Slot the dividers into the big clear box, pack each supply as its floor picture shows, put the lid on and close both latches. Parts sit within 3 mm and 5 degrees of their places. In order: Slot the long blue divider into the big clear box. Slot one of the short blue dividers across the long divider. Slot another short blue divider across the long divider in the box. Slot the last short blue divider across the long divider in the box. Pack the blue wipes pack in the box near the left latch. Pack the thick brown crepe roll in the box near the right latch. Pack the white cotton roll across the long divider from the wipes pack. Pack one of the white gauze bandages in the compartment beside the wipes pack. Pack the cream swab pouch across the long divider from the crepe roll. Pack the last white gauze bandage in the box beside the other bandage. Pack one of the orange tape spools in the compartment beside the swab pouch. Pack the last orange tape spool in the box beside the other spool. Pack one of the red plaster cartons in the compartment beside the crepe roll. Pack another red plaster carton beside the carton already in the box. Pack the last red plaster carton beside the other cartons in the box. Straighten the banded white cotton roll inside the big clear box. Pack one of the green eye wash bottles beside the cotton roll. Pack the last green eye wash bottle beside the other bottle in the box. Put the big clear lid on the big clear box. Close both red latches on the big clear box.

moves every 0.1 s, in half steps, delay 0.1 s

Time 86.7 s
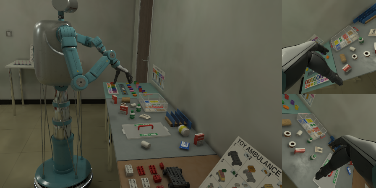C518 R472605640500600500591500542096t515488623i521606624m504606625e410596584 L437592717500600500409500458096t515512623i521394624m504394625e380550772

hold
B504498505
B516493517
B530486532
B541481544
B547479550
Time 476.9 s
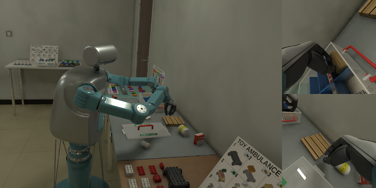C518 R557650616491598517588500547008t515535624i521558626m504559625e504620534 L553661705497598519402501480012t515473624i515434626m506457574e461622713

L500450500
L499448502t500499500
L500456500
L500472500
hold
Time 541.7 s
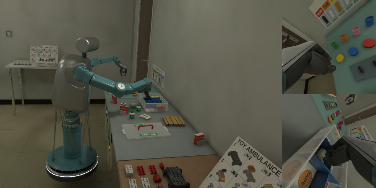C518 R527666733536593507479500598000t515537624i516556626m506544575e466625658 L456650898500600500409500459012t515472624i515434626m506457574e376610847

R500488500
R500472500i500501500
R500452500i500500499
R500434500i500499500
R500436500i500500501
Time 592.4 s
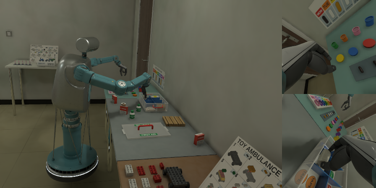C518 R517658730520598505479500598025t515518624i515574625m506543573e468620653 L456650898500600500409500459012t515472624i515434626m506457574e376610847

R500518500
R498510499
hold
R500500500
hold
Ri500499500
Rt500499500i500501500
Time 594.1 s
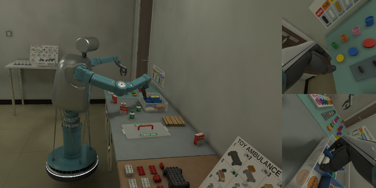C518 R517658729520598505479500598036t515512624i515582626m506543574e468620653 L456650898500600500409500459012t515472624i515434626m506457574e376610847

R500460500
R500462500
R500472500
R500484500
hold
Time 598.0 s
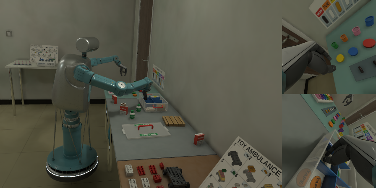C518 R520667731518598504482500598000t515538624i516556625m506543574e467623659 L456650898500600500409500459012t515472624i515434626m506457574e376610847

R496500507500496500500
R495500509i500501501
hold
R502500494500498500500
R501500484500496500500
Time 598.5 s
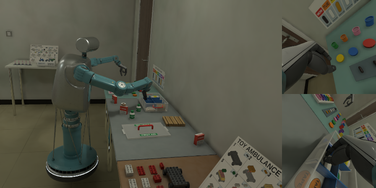C518 R520667732518598504479500598000t515538624i516557626m506543574e467623660 L456650898500600500409500459012t515472624i515434626m506457574e376610847

R501500485i499500500
R500502494
R499502502
R499502510
R499500510i500499499
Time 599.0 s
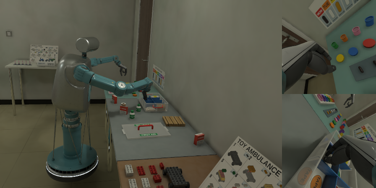C518 R520667730518598504478500598000t515538624i516557626m506543574e467623659 L456650898500600500409500459012t515472624i515434626m506457574e376610847

hold
R496498499
R491494497
R489492494
R489492494e503496480
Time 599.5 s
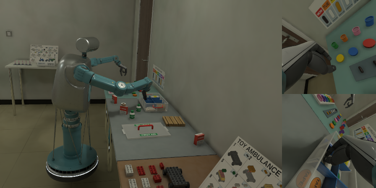C518 R519666731518598504478500598000t515537624i516556625m506543574e467623658 L456650898500600500409500459012t515472624i515434626m506457574e376610847

R492498497
R496504499
R500506500
hold
R499500504
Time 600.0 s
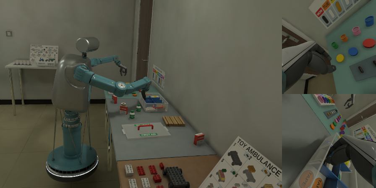C518 R517666730518598504478500598000t515537624i516556625m506543574e467623656 L456650898500600500409500459012t515472624i515434626m506457574e376610847

R497500508
R499500508
hold
R500490500
R500476500
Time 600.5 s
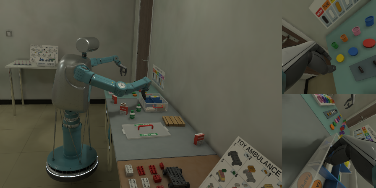C518 R517666732518598504478500598000t515537624i516556625m506543574e467623657 L456650898500600500409500459012t515472624i515434626m506457574e376610847

R500454500
R500434500
R500434500
R500450500
R500472500
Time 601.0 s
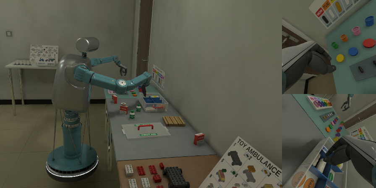C518 R517652732518598504478500598000t515537624i516556625m506543574e469617656 L456650898500600500409500459012t515472624i515434626m506457574e376610847

R500488500
hold
hold
hold
hold
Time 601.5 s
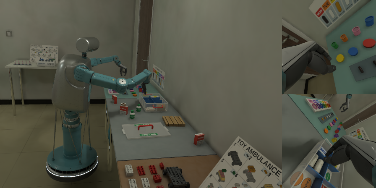C518 R517650732518598504478500598000t515537624i516556625m506543574e469616657 L456650898500600500409500459012t515472624i515434626m506457574e376610847

hold
hold
hold
R499518496501496498500
R501538492501492498500
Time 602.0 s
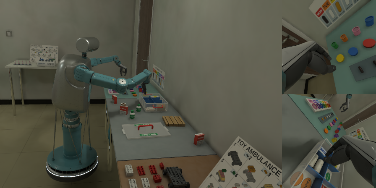C518 R517650732518598504478500598000t515537624i516556625m506543574e469617656 L456650898500600500409500459012t515472624i515434626m506457574e376610847

R502550494500494500500
R501550498
R500546500
R500538500
R500528500
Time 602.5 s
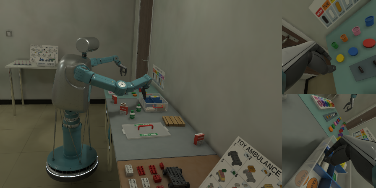C518 R517663731518598505475500597000t515537624i516556625m506543574e467622657 L456650898500600500409500459012t515472624i515434626m506457574e376610847

R501520498
R500512500
hold
R499500502500506500500
R499500504500510500500i500501501
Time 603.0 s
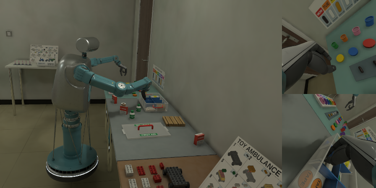C518 R517666731519598505476500597000t515537624i516556625m506543574e467624657 L456650898500600500409500459012t515472624i515434626m506457574e376610847

R499500504500508500500
hold
R501500496
R503500492t501500500
R503500492
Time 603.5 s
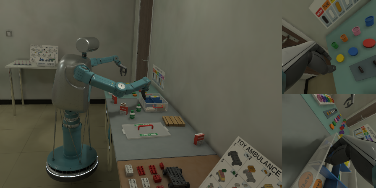C518 R517666731519598504480500598000t515537624i516557626m506543574e467624656 L456650898500600500409500459012t515472624i515434626m506457574e376610847

R501498498
R500486500
R500470500e506480494
R500448500
R500434500
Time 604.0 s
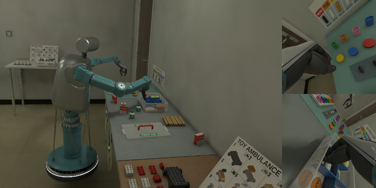C518 R518662730519598504480500598000t516538624i516557626m506543574e468621655 L456650898500600500409500459012t515472624i515434626m506457574e376610847

R500438500
R500456500
R500476500
hold
hold
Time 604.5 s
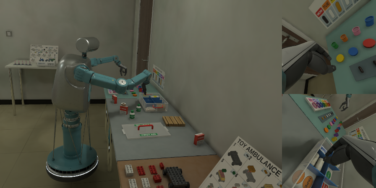C518 R517650730519598504480500598000t516538624i516557626m506543574e469616655 L456650898500600500409500459012t515472624i515434626m506457574e376610847

hold
hold
R480504489499504502500t499497500i499503499
R457510477501508504500t499493500i499506499
R436514464502510507500
R422516457503512511500t500496500
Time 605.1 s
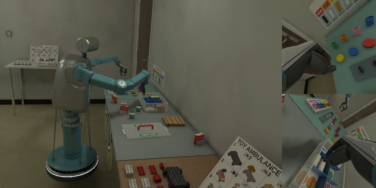C518 R511651727517598504484499599003t515533624i516560625m506543574e467621645 L456650898500600500409500459012t515472624i515434626m506457574e376610847

R414518454504514512500
R412518454504514512500e467522415
R410518453504514514500
R410518453502512513500
R414518454503512511500
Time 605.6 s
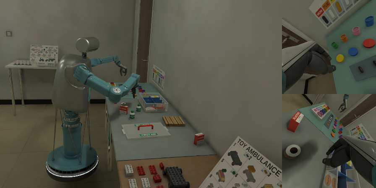C518 R488656715508600505497495600006t515531624i515562625m506543574e458627623 L456650898500600500409500459012t515472624i515434626m506457574e376610847

R422516457503512511500
R439512467503510509500
R459508478502506507500
R479506489
hold
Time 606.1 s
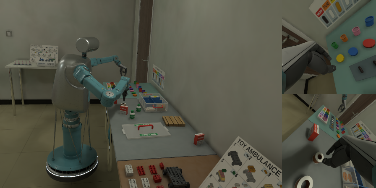C518 R472659706501600507506493600006t515531624i515562625m506543574e450628612 L456650898500600500409500459012t515472624i515434626m506457574e376610847

hold
hold
R502518501
R502536501
R500544500
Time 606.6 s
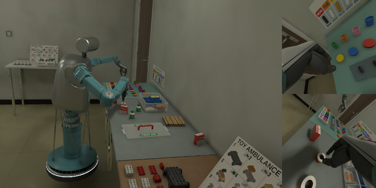C518 R471662706500600507505493600006t515531624i515562625m506543574e449630612 L456650898500600500409500459012t515472624i515434626m506457574e376610847

R500538500
R500530500
R500524500
R500514500
hold
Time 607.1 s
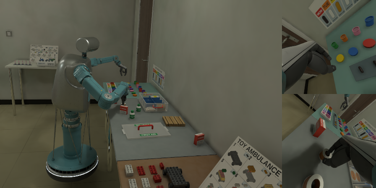C518 R471670706501600507505493600006t515531624i515562625m506543574e447633612 L456650898500600500409500459012t515472624i515434626m506457574e376610847

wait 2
Rt500505500i500497500
hold
Rt500505500i500497500
Rt500505500i500496500
Rt500504500
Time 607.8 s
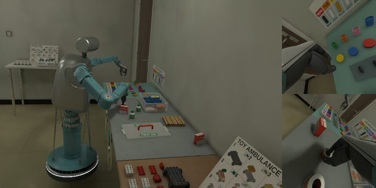C518 R471670706501600507505493600000t515536624i516559625m506543574e447633612 L456650898500600500409500459012t515472624i515434626m506457574e376610847

Rt500504500i500496500
Rt500502499i500498499
Rt501506498i501494498m500500498
Rt501510496i502491496m500500497
Rm500500497
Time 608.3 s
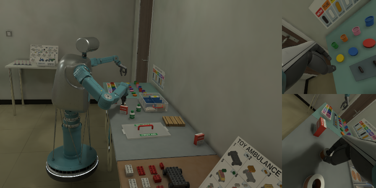C518 R471670706501600507505493600000t515539624i516557625m506543572e447633612 L456650898500600500409500459012t515472624i515434626m506457574e376610847

R502492501500504500500t501510497i502490497m500500497
R506476500500508500500m500500497
R518464502500518500500m500500497
R532460506500528500500m500500497
R544460508500534500500
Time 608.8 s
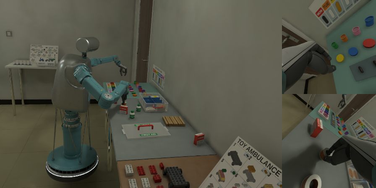C518 R474665706501600507515493599000t515539624i517557625m507543568e449631612 L456650898500600500409500459012t515472624i515434626m506457574e376610847

R548462508500538500500m500500497
R550466508500538500500
R552468509500538500500m500500497
R554470510500538500500
R556472510500538500500
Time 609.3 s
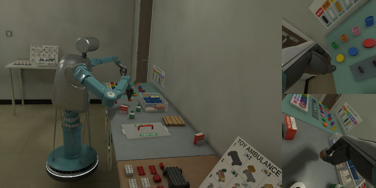C518 R487656708503600506547494588000t515539624i517557625m507544564e454629619 L456650898500600500409500459012t515472624i515434626m506457574e376610847

R554474510498538499500m500501499
R554474510499536497500e525486532
R556476508501536498500e523484533
R556478508500538500500
R556478510500538500500
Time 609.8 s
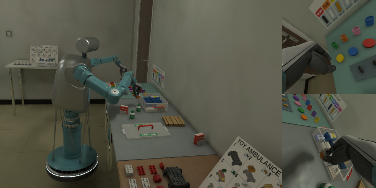C518 R502649711505600504574494567000t515539624i517557625m507544563e461626628 L456650898500600500409500459012t515472624i515434626m506457574e376610847

R556480510499538497500
R558482509499538497500
R558484509501536498500
R560490510501536498500
R560496510500538500500
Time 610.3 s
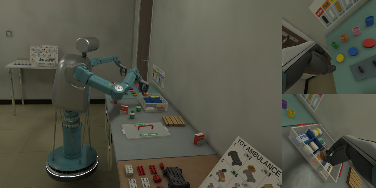C518 R518644713506600502593494537000t515539624i517557625m507544563e466622641 L456650898500600500409500459012t515472624i515434626m506457574e376610847

R552508509498536499500
R535520508499530497500
R520522504501520498500
R508512501
hold
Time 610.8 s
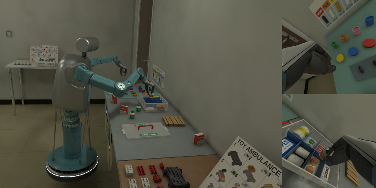C518 R528647715506600501599493512000t515539624i517557625m507544563e467622650 L456650898500600500409500459012t515472624i515434626m506457574e376610847

hold
hold
R499514497499500504500t502510497
R497530495500502506500
R499540497500500506500
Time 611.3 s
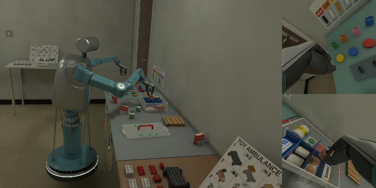C518 R527650714504600500599496512000t516539624i517557625m507544563e467623649 L456650898500600500409500459012t515472624i515434626m506457574e376610847

R501540498
R500542500e494514494
R500542500e494514494
R500542500e493516496
R498542499
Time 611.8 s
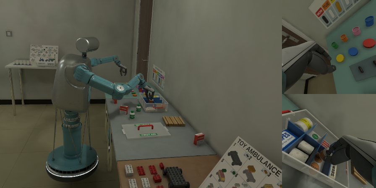C518 R527662714503600500599497512000t516539624i517557625m507544563e465628649 L456650898500600500409500459012t515472624i515434626m506457574e376610847

R500534500
R500528500
R500522500
R500518500
hold
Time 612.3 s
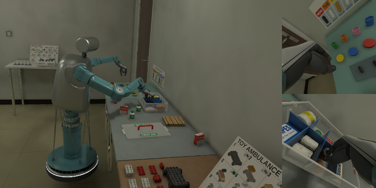C518 R528669714503600500599497512000t516539624i517557625m507544563e464631649 L456650898500600500409500459012t515472624i515434626m506457574e376610847

hold
hold
Rt501505498i500495498
Rt500499500i500499500
Ri500501500
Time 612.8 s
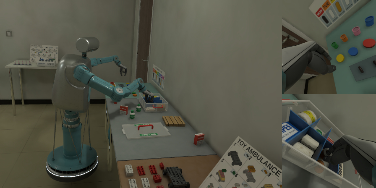C518 R527669714503600500599497512000t516538624i516557625m507544563e463631649 L456650898500600500409500459012t515472624i515434626m506457574e376610847

Rt500499500i500502500
Rt500498500i500502500
Rt500497500i500503500
Rt500495500i499504500m500500503
Ri499502500m500499504
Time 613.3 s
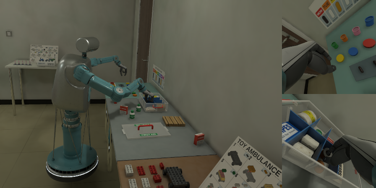C518 R527669714503600500599497512005t516533625i516562625m507544565e463631649 L456650898500600500409500459012t515472624i515434626m506457574e376610847

Ri499501500m500499508
hold
R500492500
R500476500m500500502
R500450500m500500502
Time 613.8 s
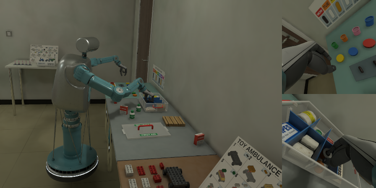C518 R527667714503600500599497512006t516532625i516562626m507543572e464630649 L456650898500600500409500459012t515472624i515434626m506457574e376610847

R500426500m500500502
R500422500m499500502
R500436500
R500460500
hold
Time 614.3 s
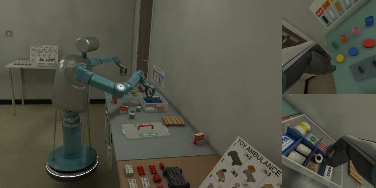C518 R527650714503600500599497512006t516532625i516562626m506543574e467623649 L456650898500600500409500459012t515472624i515434626m506457574e376610847

hold
R500500500
hold
R489500494502494501500i500501500
R471502486506484502500e492508455
R453504478509474503500
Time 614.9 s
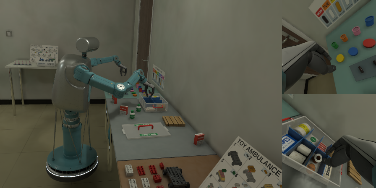C518 R525650713503600502598497517006t516532625i516563625m506543574e466624645 L456650898500600500409500459012t515472624i515434626m506457574e376610847

R441504474511468504500
R440504471511466504500
R438506471511464504500
R438506471511464504500
R439506473511464504500
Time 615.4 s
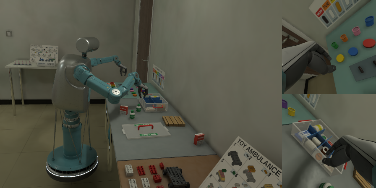C518 R507652705497599513587496549006t516532625i516563625m506543574e458629626 L456650898500600500409500459012t515472624i515434626m506457574e376610847

R439506473511464506500
R440506471511464506500
R440506471511464504500
R440508471511466504500
R439510473511466506500e461488447
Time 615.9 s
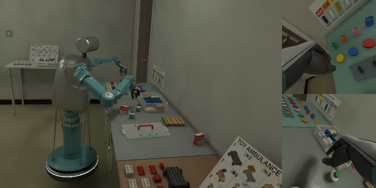C518 R492653699489597520569493572006t516532625i516563625m506543574e448629610 L456650898500600500409500459012t515472624i515434626m506457574e376610847

R439512473511464506500
R440514471511464506500
R442514472511464504500
R449518477509468503500
R460522482508472503500
